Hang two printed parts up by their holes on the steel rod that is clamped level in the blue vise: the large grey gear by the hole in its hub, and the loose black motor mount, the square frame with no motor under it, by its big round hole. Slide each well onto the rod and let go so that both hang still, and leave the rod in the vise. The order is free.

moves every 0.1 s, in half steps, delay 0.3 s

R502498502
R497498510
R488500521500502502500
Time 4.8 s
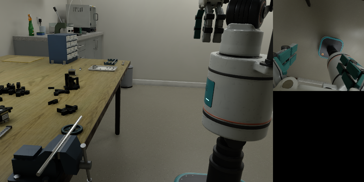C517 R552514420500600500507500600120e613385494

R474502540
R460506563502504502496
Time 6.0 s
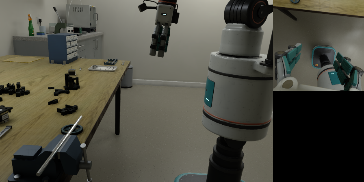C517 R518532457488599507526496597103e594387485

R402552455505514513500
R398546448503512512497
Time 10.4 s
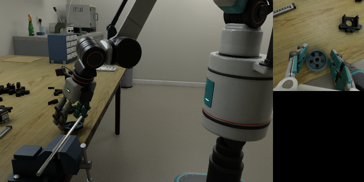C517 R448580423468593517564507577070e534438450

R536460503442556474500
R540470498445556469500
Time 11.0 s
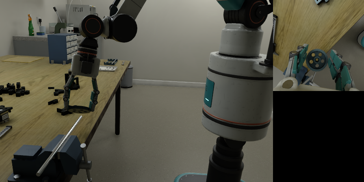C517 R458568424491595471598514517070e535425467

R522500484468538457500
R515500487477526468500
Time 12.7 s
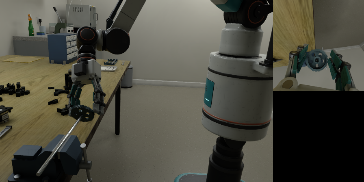C517 R464569409510578438593470477070e528435469

R502504502496500502500
R502506502494500501500
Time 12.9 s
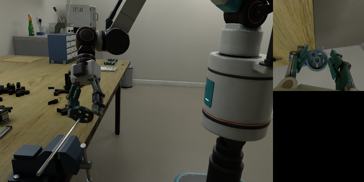C517 R464569408510578438593470477070e528435468

R502508500484500501500
R502506498472500501500
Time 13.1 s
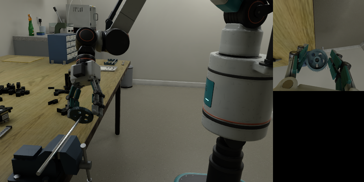C517 R464569408509578438593470477070e527436468

R502504500472500501500
R502504500476500502500
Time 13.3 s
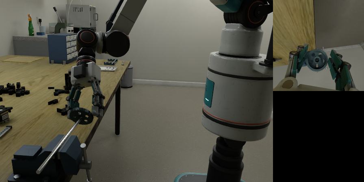C517 R464570408509576435593470478070e526438469

R502504500474500502500
R502504498470498501500
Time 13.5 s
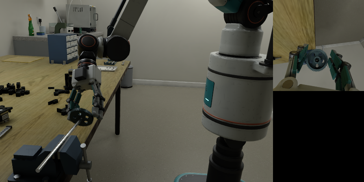C517 R464572408508568427593468481070e523442471

R500502496468498503500
R501500492472500503500
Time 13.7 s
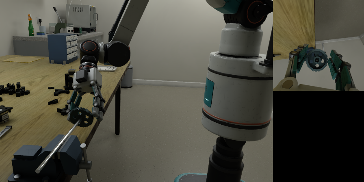C517 R464572407508561421593467484070e521446473

R501498488482500500500
R501496486490500499500
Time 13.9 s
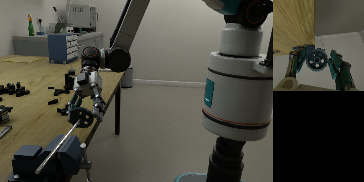C517 R464573407508551414594466489070e518452474

R501496490
hold
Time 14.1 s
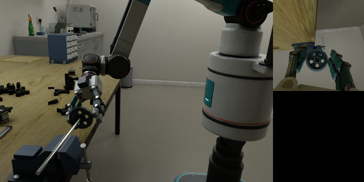C517 R464573406507543410594466492070e516456474

hold
R502496502
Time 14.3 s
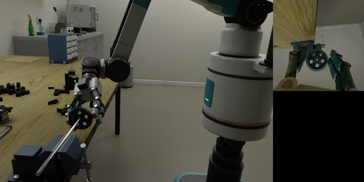C517 R463573404508540409594466493070e516457474

R502496500
R502496496
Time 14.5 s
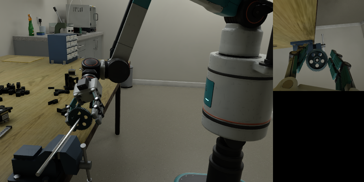C517 R463573404508540409594466493070e516457474

R501496488
R500496478500500502500
R499496470
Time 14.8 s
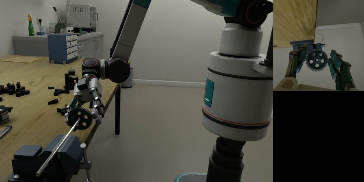C517 R463573403508540409594466493070e516457473

R499496464
R500496462
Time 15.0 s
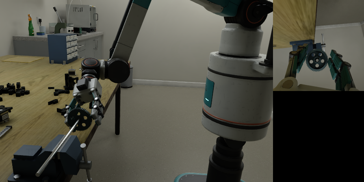C517 R463573401508540409594466493070e517457472

R499496464498502500500
R499496466
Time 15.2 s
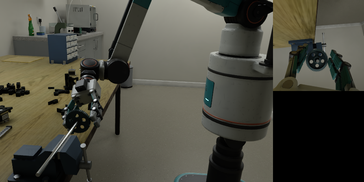C517 R463573397508540409594466493070e517457469

R499496468
R501496470
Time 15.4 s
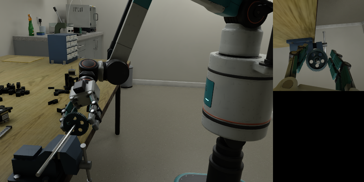C517 R463573392507540409594466493070e518458467

R500496478
R501496486500500500518
